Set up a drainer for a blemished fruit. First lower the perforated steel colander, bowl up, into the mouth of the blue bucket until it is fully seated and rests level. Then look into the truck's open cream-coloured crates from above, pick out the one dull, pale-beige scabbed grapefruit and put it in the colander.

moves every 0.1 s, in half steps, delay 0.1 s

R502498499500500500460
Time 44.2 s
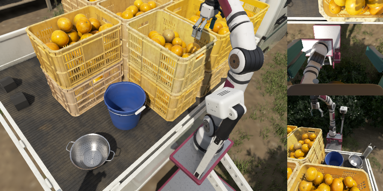C548 R581639475500600500571500570120e602622403

R485496496500500500460
R462496494499502503460
R434502488498504505460
R413512482496506506460
R402524477495506507465
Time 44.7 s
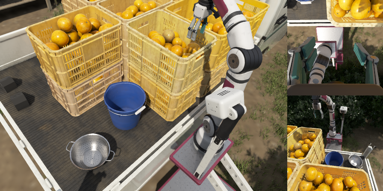C548 R567640473497600498573503568067e601622404

R403536474495504507500
R410544471497504508500
R414554466497506508500
R421558466496506506500
R425564466496504506500
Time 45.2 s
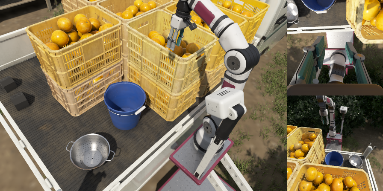C548 R542654465492600495576509564045e599622404

R427570465496504506500
R433570464497504508500
R434574466497504508500
R438574466496504506500
R440576465496504506500
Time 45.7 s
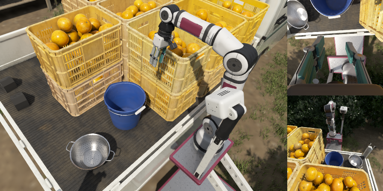C548 R523675455487599492578515561045e597622403

R442578464496504506500
R444580463498504505500
R447582464498504505500
R446584462496504506500
R448582463496504506500
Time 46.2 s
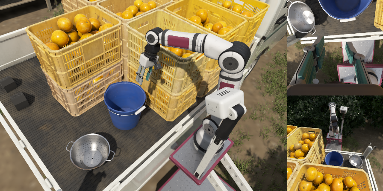C548 R506698445482598489579521557045e592623408

R451584464498504505500
R452584466498504505500
R451586464496504504500
R453586463496502504500
R456584464498502505500
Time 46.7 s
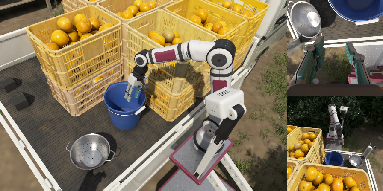C548 R492722435479597487580525554045e581627416

R456588464498504505500
R456586464498504505500
R456588464498502505500e438534537
R458588465498502505500
R459588467497504504500
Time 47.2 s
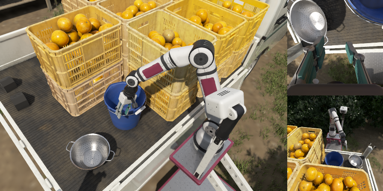C548 R479747425475596485581529551045e564635425

R458588465497504504500
R458590465498502505500
R461588466498502505500
R462590468498502505500
R464588473497502504500
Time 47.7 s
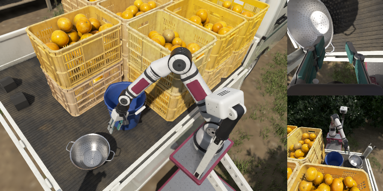C548 R468773415472594483581533548045e544649428

R469582477499502503500
R478566486
R486548489
R492526497
hold
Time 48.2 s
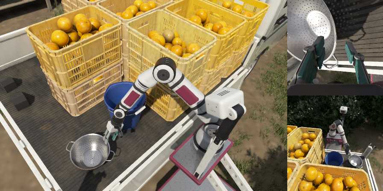C548 R462790411471594483582534547045e532661427

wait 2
R502496499
hold
R504494498
R504492498
hold
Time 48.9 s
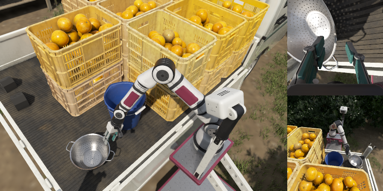C548 R462789411470594483581534547045e532661427

hold
hold
R497512499
R489530496
R485540496
R485540496
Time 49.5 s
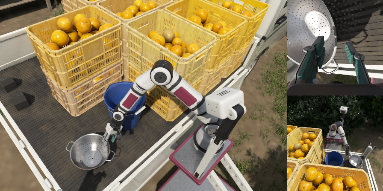C548 R460796410471594483581534547045e528666427

R487536495
R489530496
R495514498
hold
hold
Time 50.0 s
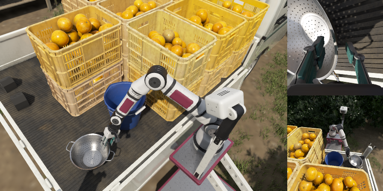C548 R457803410471594483581534547045e524672427

R503494501498500501460
R502496499498500501460
R503496501500500500460
R502496499500500500468
hold
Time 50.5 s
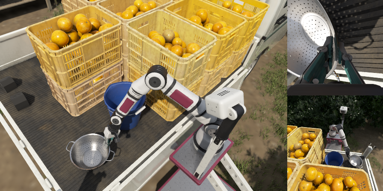C548 R457803410471594483581534547009e524672428

hold
hold
hold
R500476500
R500452500501500502500
R500422500500500504500
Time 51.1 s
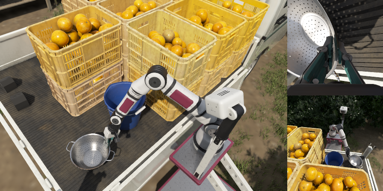C548 R457800410471594483582533547009e526669426

R502406499
R502402499
R502410499
R503434501
R501454502
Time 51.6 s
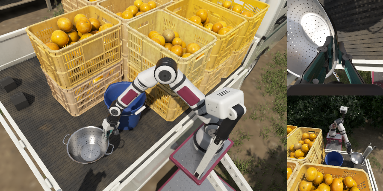C548 R457777410471594483581534547009e536655423

R500474500
hold
hold
hold
R503470501498502505500
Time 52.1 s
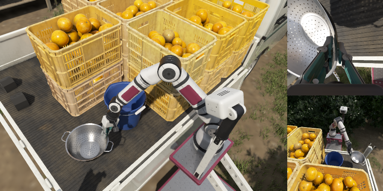C548 R457774410471594483582534547009e537653423

R506442504498504505500
R516418514497510504500
R525406528497520504500
R534406541499528503500
R540416545498532501500
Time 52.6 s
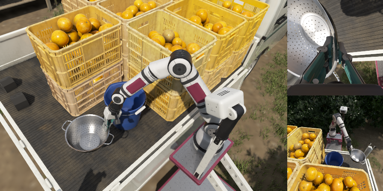C548 R462754416467594487587535535009e550641419

R542422549498534501500
R543422550499534503500
R542428549499534503500
R545434551499534503500
R549442558499534503500
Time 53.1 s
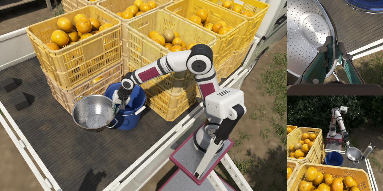C548 R473735429465594498594535505009e567630412

R553450563501534502500
R558464567501534502500
R561474570501534502500
R567488576501534502500
R568498580501534502500
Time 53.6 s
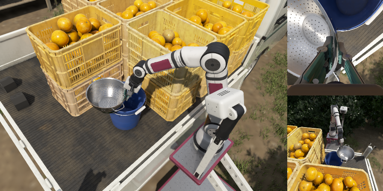C548 R489727448467594510590535474009e578626409

R568506580499532503500
R561508570501528502500
R550506556501522502500
R534502537501514502500
R516498519
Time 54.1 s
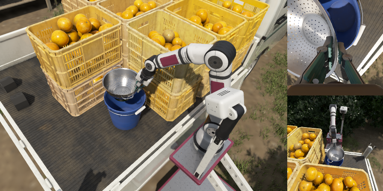C548 R503730465470594516581534453009e582625411

R504496504504502503500
hold
hold
R502516499
R502544499
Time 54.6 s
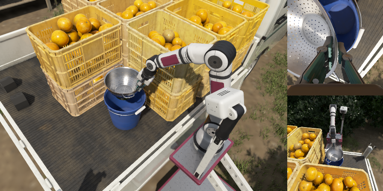C548 R504732466470594517581535453009e581626412

R502574499
R502588499
R502592499
R502582499
R502562499
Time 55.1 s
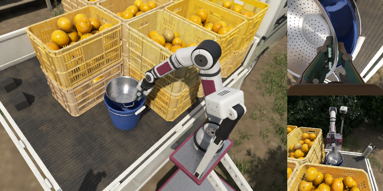C548 R503756466470594517581535453009e568632421

R504544498
R504528498
R502520499
R502508499
hold
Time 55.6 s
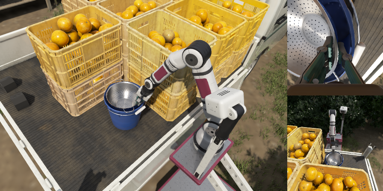C548 R504765466470594517581535453009e564636427

hold
hold
R502496499502500499510
hold
hold
R502498499
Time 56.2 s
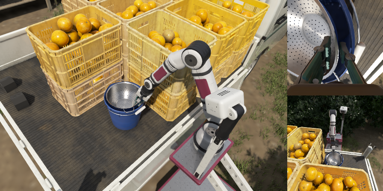C548 R504765466470594518581534453019e563636426

R502498499501500502500
hold
R502496499
hold
hold
R509474496
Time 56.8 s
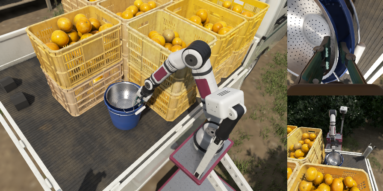C548 R504765466470594518581535453019e563636426

R514450493498500501540e539476481
R515424499500498500540e556468473
R512412510499496498540
R503402519501496497540
R496398529504494498540
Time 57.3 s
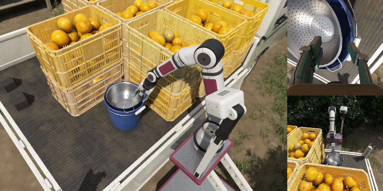C548 R506746468470594517582535455071e576628418

R494394532504492498534
R493396535502494499500
R492396533502494499500
R494396532503494496500
R494394534504492498500
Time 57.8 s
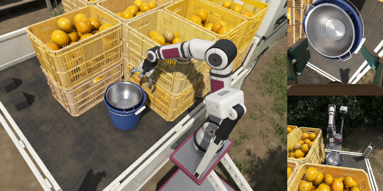C548 R504717477471594518586534461105e584625414

R493396535504492498500
R493394535504494498500
R493394535504494498500
R495398536504494498500
R497398539504492498500
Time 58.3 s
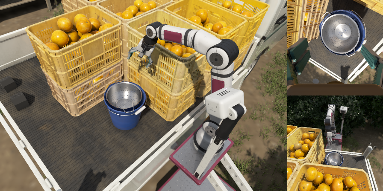C548 R502689487471594519588534468105e584626415

R505404547504492498500
R516410555504492498500
R531424567504490496500
R543442579504488496500
R553464585505488497500
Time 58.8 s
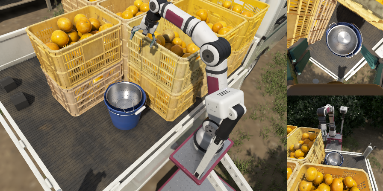C548 R508667503473594519592532477105e579629425

R563478587505488497500
R567488587505490497500
R568496585505490497500
R571498585505490497500
R570498584505490497500
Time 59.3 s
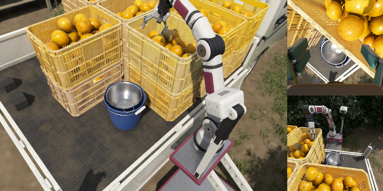C548 R526664527473594521595530489105e580635440

R570502579504490496500
R576506578504490496500
R579510575505490497500
R582512571505490497500
R577514562505492497500
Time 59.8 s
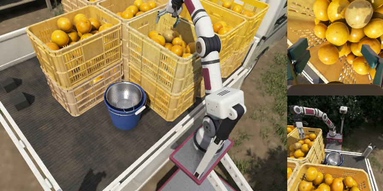C548 R547667548474594522596527500105e585646459

R573516553504494496500
R558514541503494496500
R539510525502496499500
R521502510
R507496501502500499500
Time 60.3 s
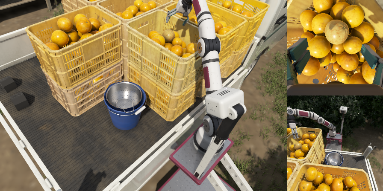C548 R560670558474594523597525505105e590654468

hold
hold
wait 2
R498496496
R497496495
hold
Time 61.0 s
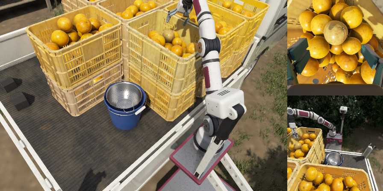C548 R560671558475594523597525505105e590653467

hold
hold
R496514502
R493536508
R487558513
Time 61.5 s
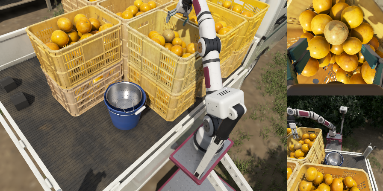C548 R559674558475594523597525505105e590652466

R484574517
R482578518
R485568514
R487554511
R489538510
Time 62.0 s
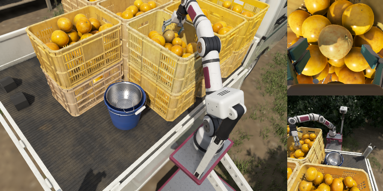C548 R555694563475594523597525505105e588651465

R490530507
R493524504
R498510501
hold
R501496497
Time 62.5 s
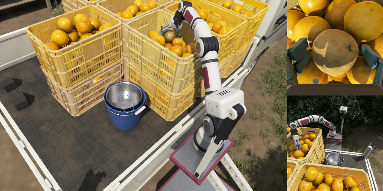C548 R553701565475594523597525505105e587653466

R501496497500500500475
hold
hold
hold
hold
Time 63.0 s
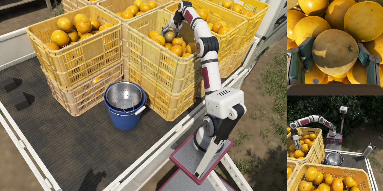C548 R553701565475594523597525505083e587653466

R501494497
R501494497500500500497
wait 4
R504492498
hold
hold
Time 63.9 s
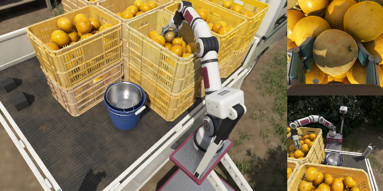C548 R553701565475594523597525505082e587653466

R501494497
hold
R501490497
R501476497
R500458496
R501440488502500499500
R501426479
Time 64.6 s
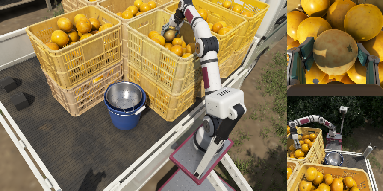C548 R553696565475594523597525505082e587653467

R499416467
R498416456
R500424455
R501432462
R501448470
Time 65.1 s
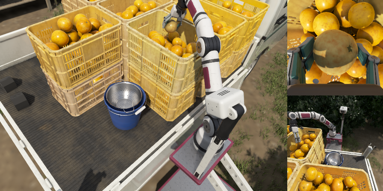C548 R553675556475594524597524505082e587648461

R501466479
R501482488
hold
hold
hold
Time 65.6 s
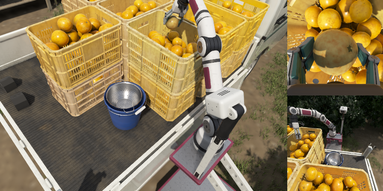C548 R552669552475594524597524505082e587647461

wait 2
R503496496
R503498496
hold
R501494497
hold
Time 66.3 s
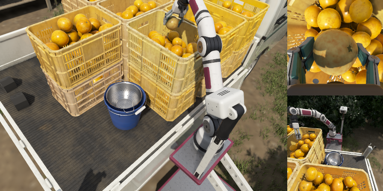C548 R553669552475594523597524505082e587647460

hold
R484488481
R465480461
R447472442499500498500
R434470430496500497500
R426472423496500496500
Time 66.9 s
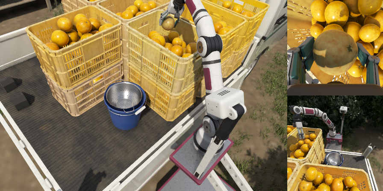C548 R541665541476594522597523505082e583641452

R428474422496500496500
R426478423496500497500
R426482423496500497500
R425488421496498496500
R424496422494498496500
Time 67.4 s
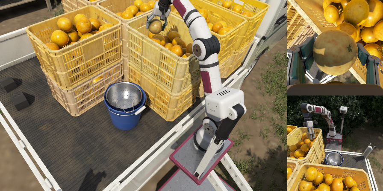C548 R521661521480596519598520504082e575637441

R426506423494500496500
R429518424495500494500
R432532426495500494500
R434546430493500495500
R442558437493500495500
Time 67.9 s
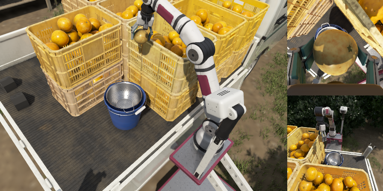C548 R501669501486598514599514503082e568636432

R448568445496500496500
R454578451496500496500
R461582457494500496500
R468590462493500495500
R472594465495500494500
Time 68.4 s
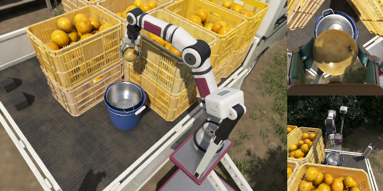C548 R488693488491599509600509502082e562637428

R478592473496500496500
R481596476495500498500
R486598480496500497500
R487598482496500496500
R488602484496500496500
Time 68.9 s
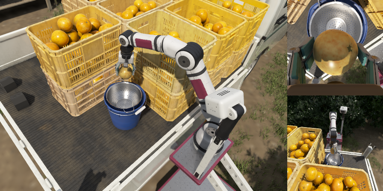C548 R482721482495600504600505502082e555642430

R492600488496500497500
R495600489496500497500
R498600492
R499602494497498499500
R501600497497498499500
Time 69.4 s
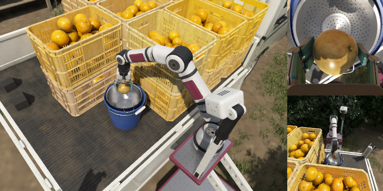C548 R480751480498600501600502502082e546650434

R502598499499500498500e471542528
R504590498499500498500
R504568498
R504548498
R502532499
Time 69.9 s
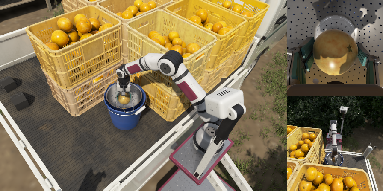C548 R480774480500600500600500502082e539660440

R500524500
R502512499
hold
hold
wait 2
R501492502
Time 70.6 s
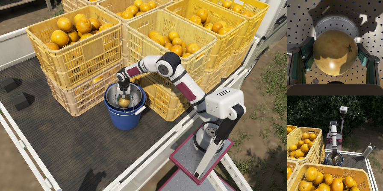C548 R480778480499600500600501502082e538662441

hold
hold
hold
R502496499500500500520
hold
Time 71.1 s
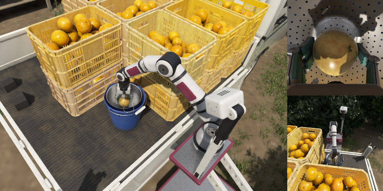C548 R480778480499600500600501502086e538663441

hold
hold
R502486499
R502466499
R502438499
